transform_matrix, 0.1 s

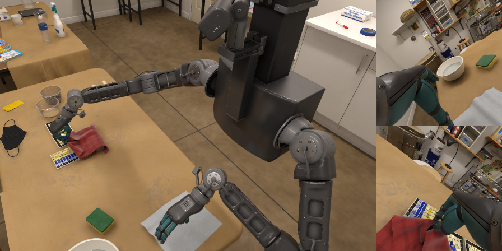R 564 -622 76, -1 0 -100, 100 -4 -1, 0, tips 16 37 124, 22 48 125, 3 45 124, -13 46 122. L 412 84 162, 26 0 -97, -97 0 -26, 96, tips 15 12 123, 21 -106 124, 4 -106 125, -13 -107 122. Base. Camera 670 470 1019, -46 -59 -66, -81 59 4
right matrix: 0.038 0.999 -0.013 0.564 0.999 -0.038 0.003 -0.622 0.002 -0.013 -1.000 0.076; gripper: 0.000; thumb: 0.016 0.037 0.124; index: 0.022 0.048 0.125; middle: 0.003 0.045 0.124; ring: -0.013 0.046 0.122
left matrix: 0.004 -0.966 0.260 0.412 -1.000 -0.004 0.000 0.084 0.001 -0.260 -0.966 0.162; gripper: 0.096; thumb: 0.015 0.012 0.123; index: 0.021 -0.106 0.124; middle: 0.004 -0.106 0.125; ring: -0.013 -0.107 0.122
base: 0.000 0.000 0.000

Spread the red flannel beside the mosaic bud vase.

right matrix: 0.037 0.999 -0.009 0.569 0.999 -0.037 -0.001 -0.621 -0.001 -0.009 -1.000 0.051; thumb: 0.018 0.061 0.113; index: 0.019 0.034 0.118; middle: 0.004 0.040 0.121; ring: -0.013 0.048 0.122
left matrix: 0.003 -0.966 0.259 0.412 -1.000 -0.004 -0.002 0.084 0.003 -0.259 -0.966 0.162
